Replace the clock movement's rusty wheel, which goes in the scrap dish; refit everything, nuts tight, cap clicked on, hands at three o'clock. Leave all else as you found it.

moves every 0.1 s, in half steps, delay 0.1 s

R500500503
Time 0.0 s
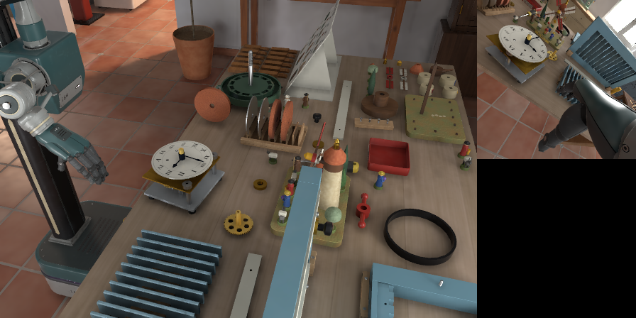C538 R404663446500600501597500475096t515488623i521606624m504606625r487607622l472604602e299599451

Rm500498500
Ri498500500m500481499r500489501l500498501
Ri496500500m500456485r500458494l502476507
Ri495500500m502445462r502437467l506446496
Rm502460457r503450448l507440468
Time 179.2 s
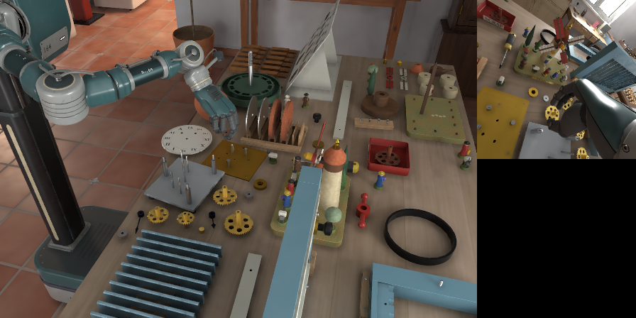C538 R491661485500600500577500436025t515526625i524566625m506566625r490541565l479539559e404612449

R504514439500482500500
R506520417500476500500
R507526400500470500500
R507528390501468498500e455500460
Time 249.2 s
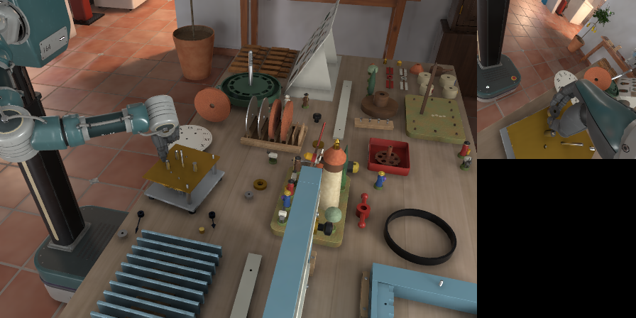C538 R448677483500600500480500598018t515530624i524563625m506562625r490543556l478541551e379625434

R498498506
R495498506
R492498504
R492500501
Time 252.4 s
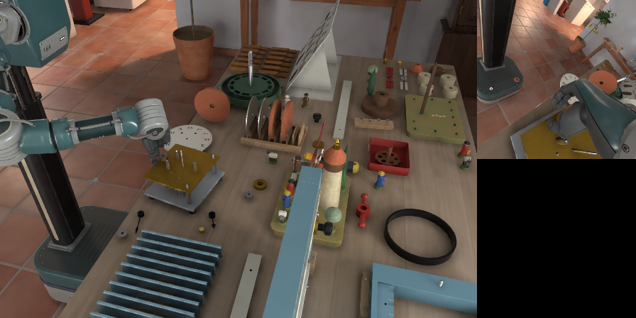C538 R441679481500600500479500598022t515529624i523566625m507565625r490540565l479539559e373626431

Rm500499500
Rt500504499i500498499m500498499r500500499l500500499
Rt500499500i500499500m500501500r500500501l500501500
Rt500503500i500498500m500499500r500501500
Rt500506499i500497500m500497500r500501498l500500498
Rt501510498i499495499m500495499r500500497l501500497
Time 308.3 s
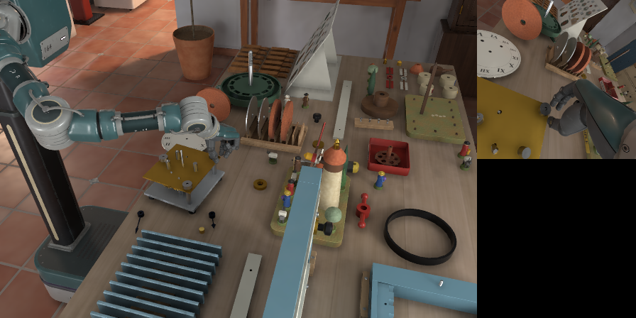C538 R484679485500600500560500580022t508526625i524564625m506563625r490540566l479539559e394627445

R435498529t504501500
R470498496t508506499
R519500458t503502499e510492503
R554502456t500501500e538490526
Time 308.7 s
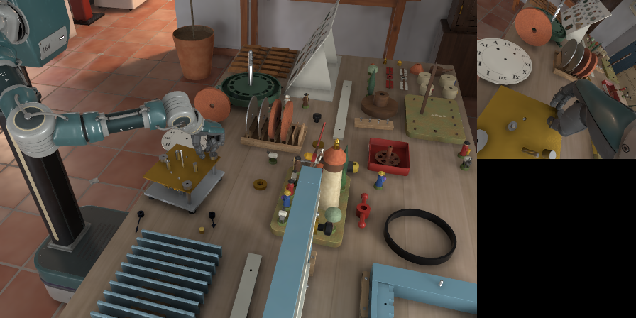C538 R480678485500600500559500581021t516530624i524564625m507569627r490540566l479539559e389627441

R564504469e548492539
R526500509
R479496545
R444496547
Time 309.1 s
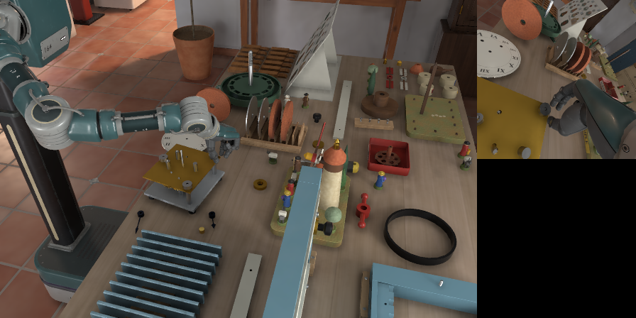C538 R486679485500600500559500580020t511529624i524564625m506563625r490540566l479539559e394626445

R433498531t504501500
R468500497t508505499
R517500460
R550500458t500501500
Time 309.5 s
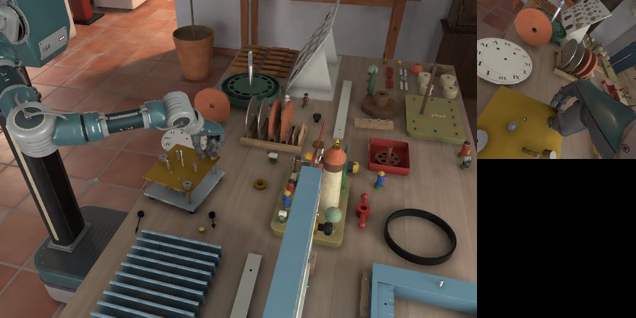C538 R479679485500600500559500581021t516530624i524564625m508569626r490540566l479539559e389627441

R561502467
R540500483m499495499
Rm500499500
hold
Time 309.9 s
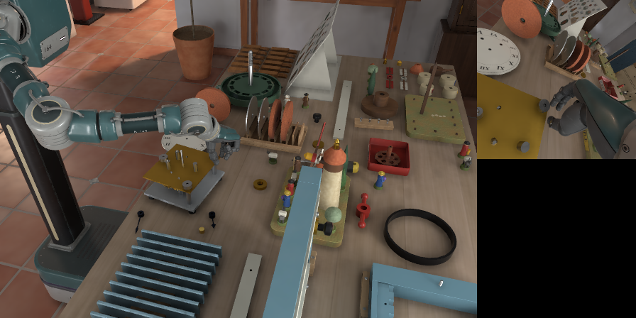C538 R488679480500600500559500580018t515530624i524564625m506563625r490540566l479539559e395626446

Rm500501500
hold
R500500503
R492500506t500494500i500505500m500505500
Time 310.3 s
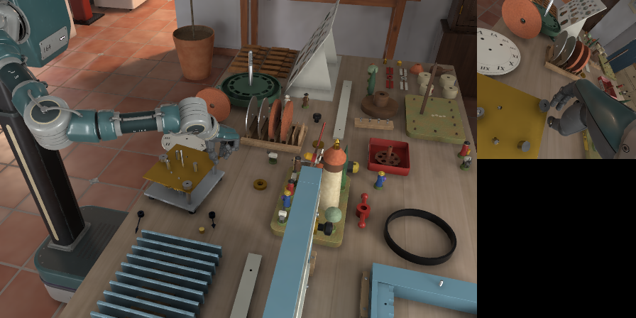C538 R488679481500600500559500580018t515530624i524564625m506564625r490540566l479539559e395626446

R477502515e487498487
R470502517m500504500
R475500518
R483500514
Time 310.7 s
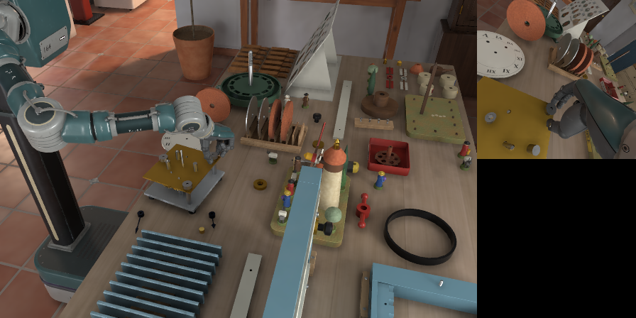C538 R483679484500600500559500580029t515525624i524569625m506569625r490540566l479539559e392626443

hold
hold
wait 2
Rt500503500i500498500m500497500
Rt500505500i500496500m500495500
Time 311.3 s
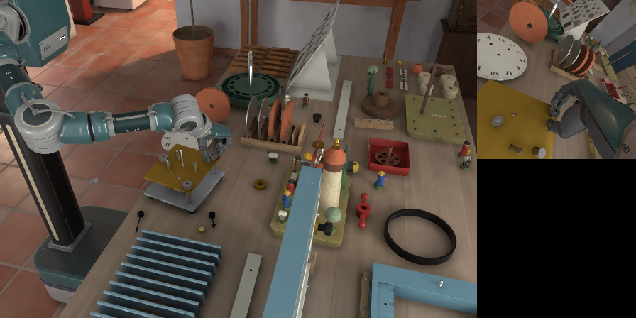C538 R482679484500600500559500580028t515525624i524568625m506568625r490540566l479539559e391626443

Rt500505500i500496500
Rt500505500i500496500m500495500
Rt500499500i500496500m500501500
Rt500500499i499500500m500499500
Rt501514496i499495498m500493497r500500499l500500499
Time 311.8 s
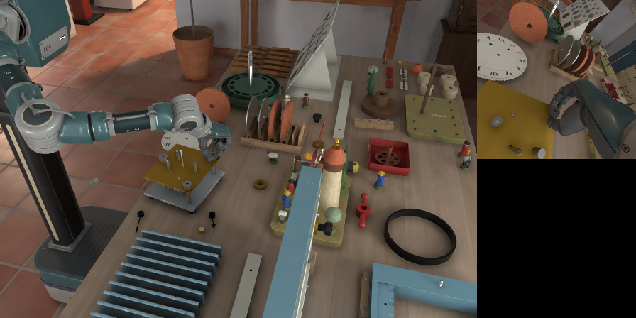C538 R482679484500600500559500581021t515529624i523564625m506565626r490540566l479539559e391626443

Rt502525492i498489496m499488495r500500497l501500497
R497500500500504500500t502521493
R499498502500522500500t502523492i499488497m500487495r500500497l501501497
R499498502498542499500i499488496m500487495r500500497l501500497
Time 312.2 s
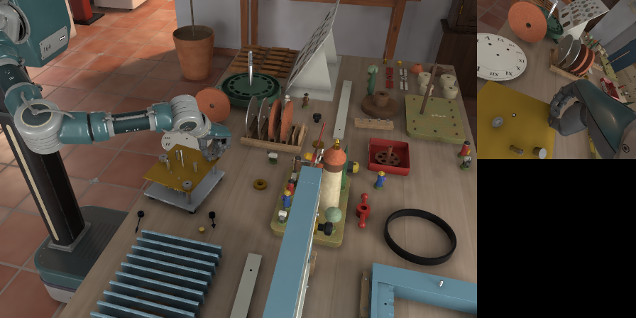C538 R482680484500600500568500573017t514532624i524563625m506564625r490540562l479539556e390626442

R499498502498552499500r500500497l500500498
R497498503500556500500r500500497l500500498
R499498502500556500500t506524490i497489496m500487494r500500497l500501498
R499500502500556500500t508528488i496487495m500485493l500501498
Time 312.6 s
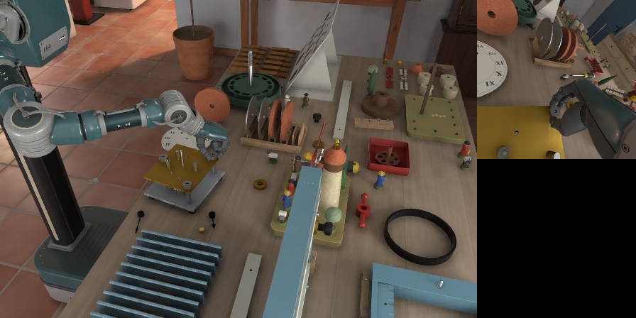C538 R482680485500600500591500541015t509533623i525561624m506564625r490540559l479540553e386626439

R499500502499556502500t511531486i496486495m499483492r500501498
R500500500499552502500i496486494m499481491l500501499
R501498498498534499500t516531486l500501499
R500498497t517532485r499501499
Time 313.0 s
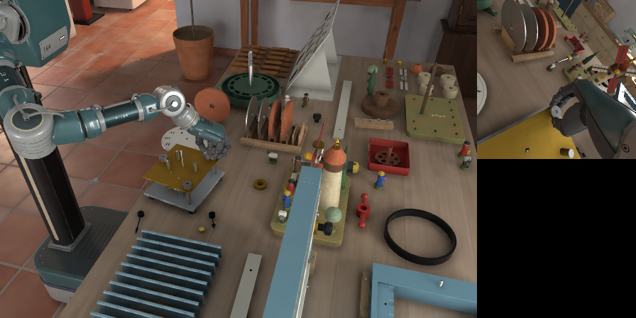C538 R482680485501600500599499512014t508533623i524562624m508563625r490541557l478541552e386628439

hold
hold
Rt516532485i497483494r500501499l500501499
hold
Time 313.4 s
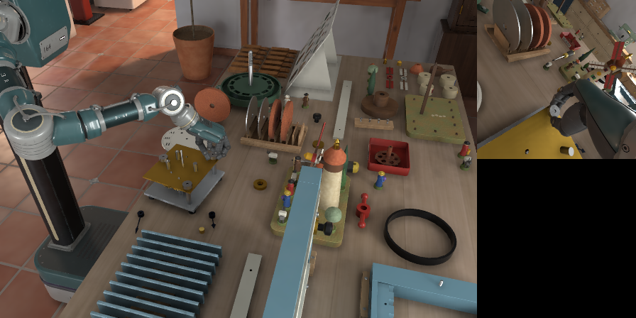C538 R482680484500600500599500512015t510533623i524563625m509563625r490541557l478541551e386628439

hold
R498498506
Rt516532484r500501500
hold
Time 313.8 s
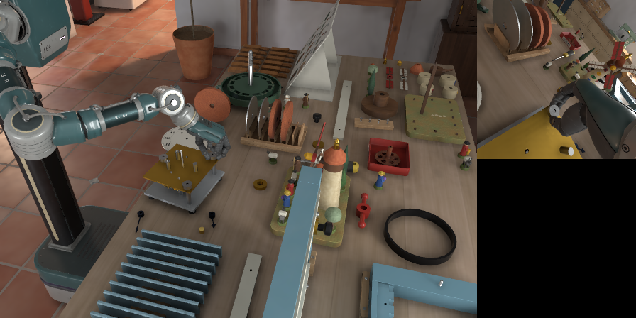C538 R482679484500600500599500512015t511533623i524563625m509563625r490542556l478542551e386628439

hold
R498498506500516500500
R496498507500530500500e509502508
R498498509500536500500t516533484i497482493
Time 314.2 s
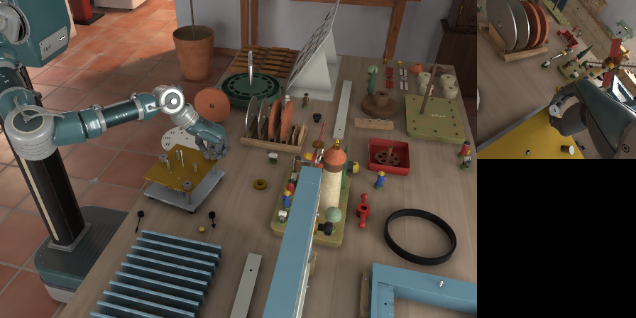C538 R482679484500600500600500502015t512533623i524563625m509563625r490543556l478542551e386628440

R498498509500534500500
R498498509500522500500
hold
Rt518533483
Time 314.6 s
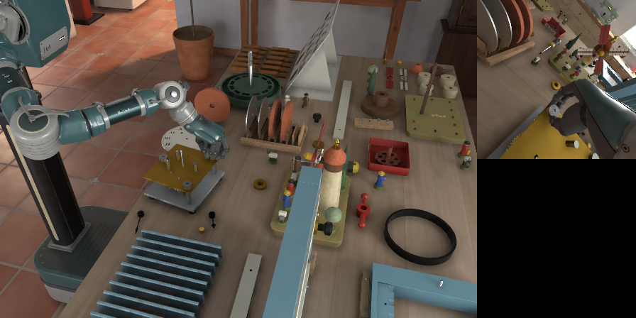C538 R482679484500600500599500486015t512533623i524563625m509563625r490543556l478542551e388629441

hold
R497498503500500500500
hold
hold
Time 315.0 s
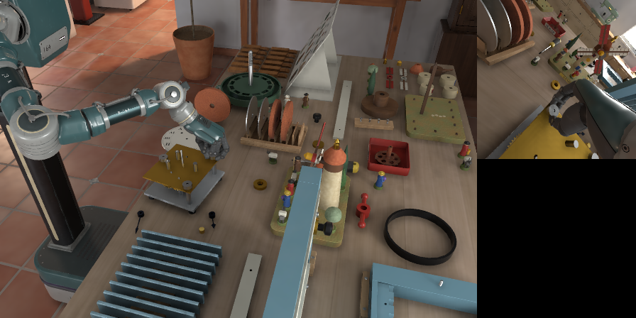C538 R482679484500600499599500487015t514533623i524564625m508562624r490543556l478542551e387629441

hold
Rt514529487i497484494m497485493
R498498509t507513496i498493498m498494497
R500498510t500499500i500501500m501500500
R500498510502502501500i500501500m501501500
Rt502499500i500502500m501501500
Rt502499500i500502500m500502500
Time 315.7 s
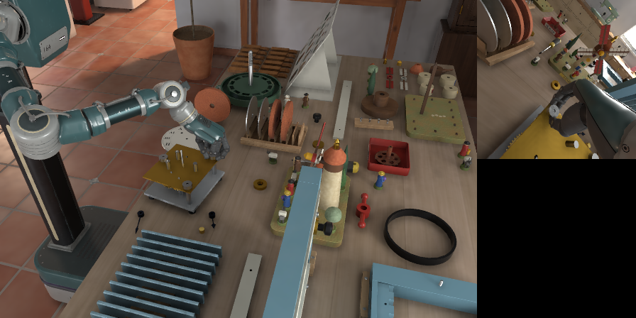C538 R482679484500600500599500486019t512530624i525565625m508564625r490543556l478542551e388629441

Rt502496500i500504500m500504500
Rt502494500i500504500m499505500r500498504l500499501
Rt502494500i499502500m498504500r500499504l501498505
Rt501498500i499500500m498501500r500500505l500498504
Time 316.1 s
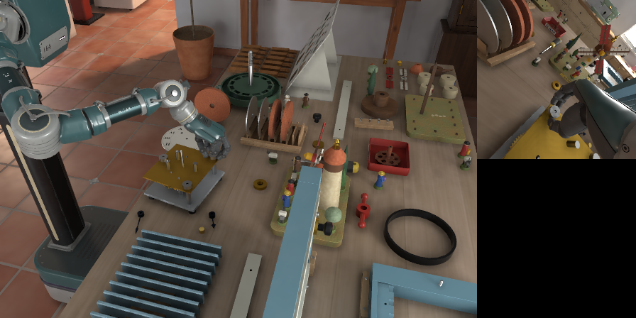C538 R482679485500600500599500486029t514525624i524569625m508569625r490541558l478541551e388629442

Rr500499505l501498506
Rr500499505
Rr500499503l501500504
Rr500500502l500500502
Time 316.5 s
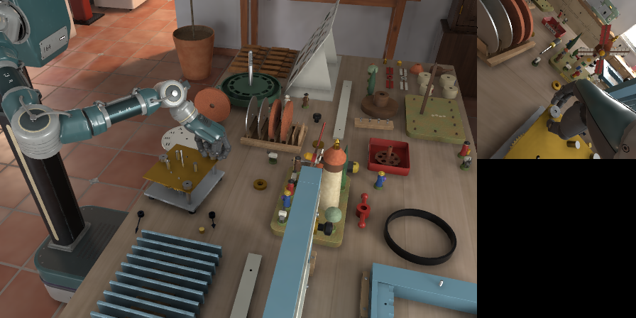C538 R482679485500600500599500486030t515524624i524569625m506569625r490541564l479539558e388629442

hold
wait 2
R497482503t500503500i500496500m500496500
R497462503
R499436502t500503500i500496500m500495500
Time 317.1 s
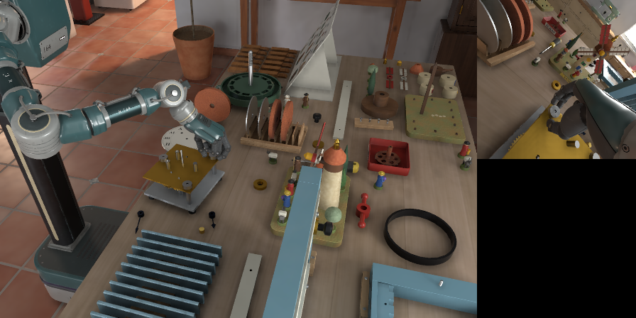C538 R482677485500600500599500486026t515526624i524567625m506567625r490541566l479539559e388628441

R500418503t500503500i500496500m500496500
R500404503
R499400502t500502500e514456493
R499398502t500499500i500501500e515452494
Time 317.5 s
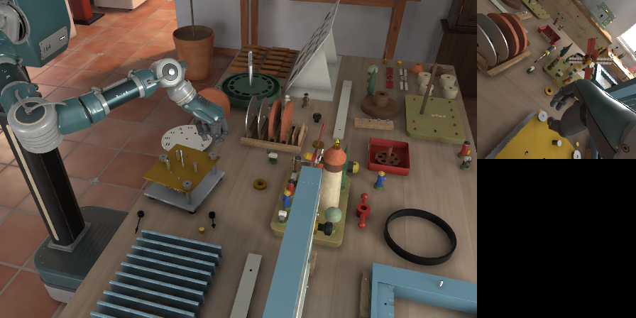C538 R482659485500600500599500486018t515529624i524562625m506563625r490541566l479539559e391620439

R497398503t501507499i500496499m500496499r500500499l500500499e517456498
R499398504t500500501i500499500m500500501r500499500l501500500e517458501
R499400504t500506499i500497499m500497499e519452502
R500404503t501517494i499492497m499492496r500500498l500501498
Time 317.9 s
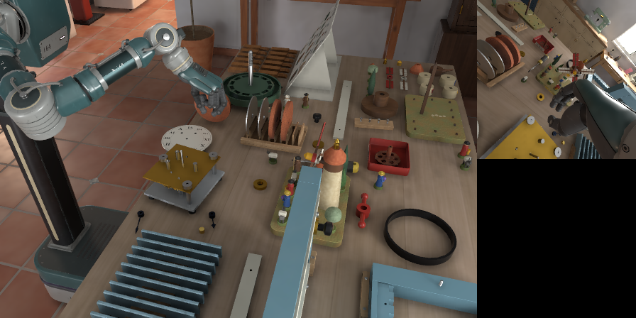C538 R482637485500600500599500486014t515532624i524561625m506561625r490540566l479539559e394610439

R500412503t500499500i500502500m500501500r500500501l500500501
R499434504i500504502r500500501l500500501
R497458503
R499480502
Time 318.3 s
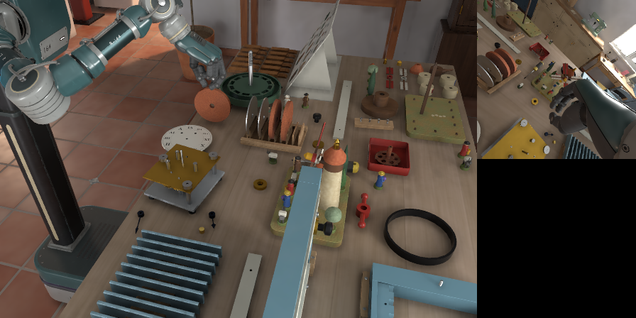C538 R482621485500600500599500486013t515533623i523561625m506561625r490540566l479539560e397603441

R499492502t500499501
hold
hold
R499500504
R500504510503500500500
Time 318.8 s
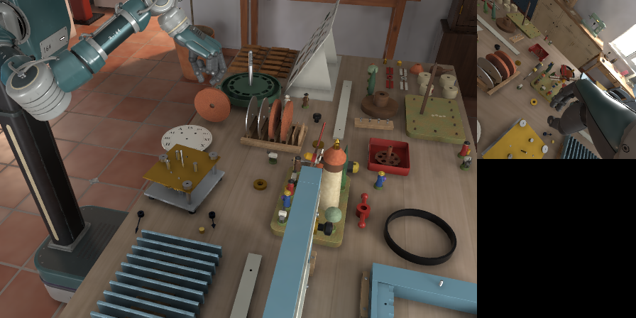C538 R482619485500600500599500486015t515531625i523562626m506562625r490540566l479539560e397603441

R500510518507498498500
R503518528511494499500e497512500
R504526539516492500500e499512502
R505532551520492498500e499518502
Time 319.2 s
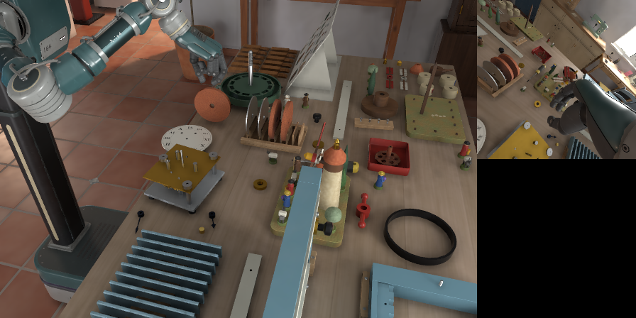C538 R483622489500600506599501489015t515531625i523562626m506562625r490540566l479539560e397605441

R503538562525492497500e499522502
R502540574533490498500e497528503
R498542581537490499500e499534507
R495544589541492500500e496534505
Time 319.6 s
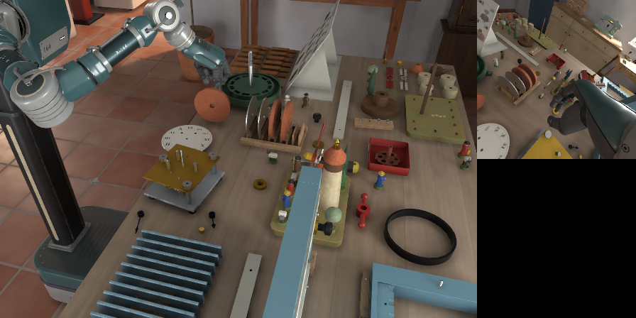C538 R484630504500596527600501496015t515531625i523562626m506562625r490540566l479539560e397611442

R490542595547492502500e495538506
R484538598554494503500e494544508
R480534600559498507500e491546508
R476526599564500511500e490548510
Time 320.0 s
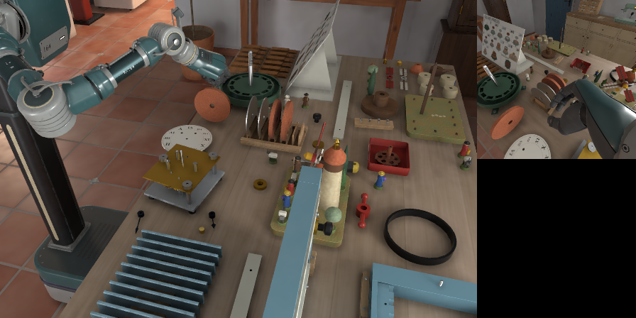C538 R482639526495580560600504502015t515531625i523562626m506562625r490540566l479539560e396619444

R474520595568504512500e487550510
R473514587571508514500e484552510
R473508574573512518500e481554513
R477502559575516522500e480554515
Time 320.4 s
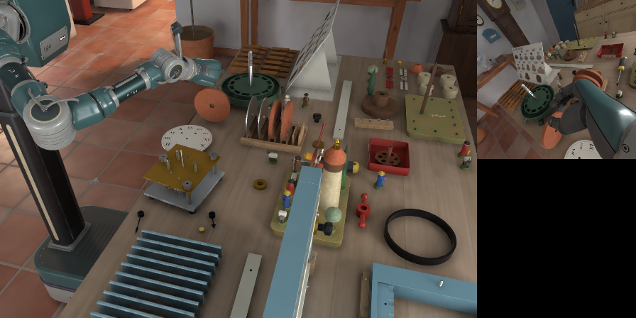C538 R476641546492539592599513503015t515531625i523562626m506562625r490540566l479539560e393630446

R482504544575520525500e477554515
R483506533574524527500e475554518
R477506528571526527500e474556520
R467506525568526524500e469556522
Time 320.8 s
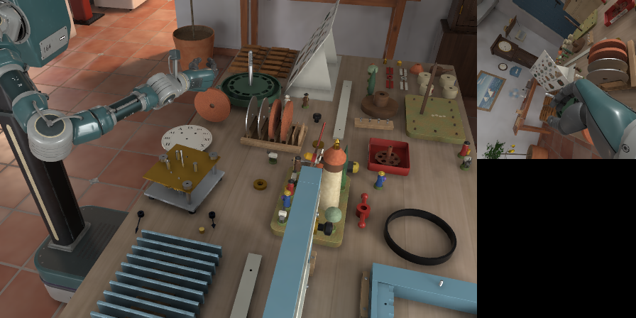C538 R473640555504484599595531501015t515531625i523562626m506562625r490540566l479539560e388641450

R462512515565528525500e467558525
R459516505562528525500e464556525
R460526495557530528500e464552525
R460536486554534532500e463548524
